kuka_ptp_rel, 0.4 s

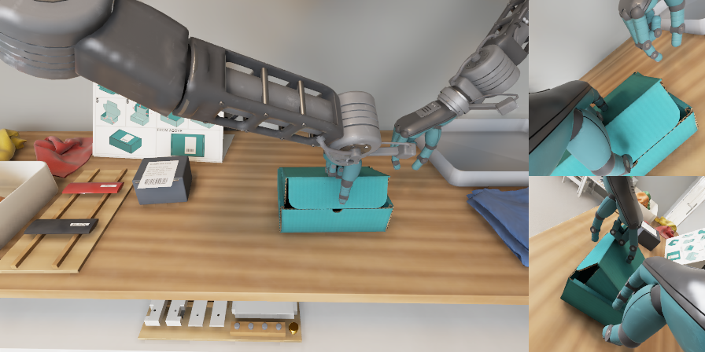R joints -33 67 -81 116 -85 -32 83, -100 -185 125, 1 3 -100, 41 91 3, 14, tips 15 26 125, 15 67 126, 6 43 74, -10 40 66. L joints -43 28 -76 99 98 51 -99, -100 -18 108, 3 -4 -100, -83 56 -5, 43, tips 15 -20 124, 10 -111 118, 6 -44 67, -10 -42 59. Torso joints 591. Base. Camera -486 324 471, 76 -33 -55, -41 -91 -1

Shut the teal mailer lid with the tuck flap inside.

R: PTP_REL {A1 3.28, A2 1.02, A3 2.01, A4 1.91, A5 7.03, A6 6.04, A7 -1.85}
R: GRIP(21.3)
R: SET_thumb({thumb_x -0.1, thumb_y -5.3, thumb_z 0.0})
R: SET_index({index_x 0.3, index_y 5.2, index_z 0.1})
L: PTP_REL {A1 0.24, A2 2.28, A3 -1.41, A4 2.18, A5 -4.47, A6 -0.22, A7 2.16}
L: GRIP(29.2)
L: SET_thumb({thumb_x -0.1, thumb_y 5.2, thumb_z 0.0})
L: SET_index({index_x -0.3, index_y -5.3, index_z 0.1})
